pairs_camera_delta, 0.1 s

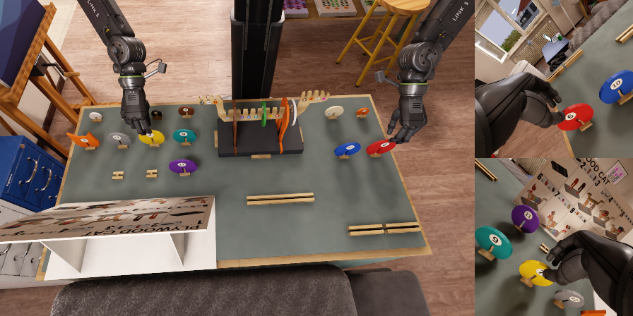R -256 -88 727, -1 55 83, 6 83 -55, 13, tips 13 27 105, 20 52 105, 5 52 105, -8 34 55, -18 32 50. L 429 -63 705, 0 56 83, -6 -83 56, 15, tips 13 -25 105, 20 -53 105, 6 -53 105, -8 -33 55, -18 -33 50. Base. Camera 710, 1 -46 -89

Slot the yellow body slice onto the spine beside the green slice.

R: position x=+0 y=+7 z=+10 rotation rx=+0.0 ry=+0.1 rz=+0.2 grip=-9 thumb thumb_x=+0 thumb_y=+5 thumb_z=+0 index index_x=+0 index_y=-5 index_z=+0 middle middle_x=+0 middle_y=-4 middle_z=+0 ring ring_x=+0 ring_y=+0 ring_z=-1 little little_x=+0 little_y=+0 little_z=+0 | L: position x=+0 y=+0 z=+0 grip=+1 thumb thumb_x=+0 thumb_y=+0 thumb_z=+0 ring ring_x=+0 ring_y=+0 ring_z=-1 little little_x=+1 little_y=+0 little_z=-1 | base forward=+0 left=+0 turn_left=+0.0
